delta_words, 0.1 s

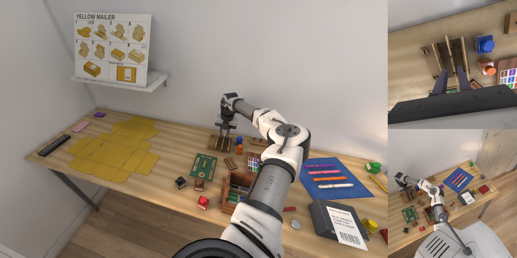R 170 575 612, 0 100 0, 96 0 -29, 24. Base. Camera 655, 0 65 76, 100 0 0

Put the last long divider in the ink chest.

R right 2 down 16 tipaway 0 B500500500
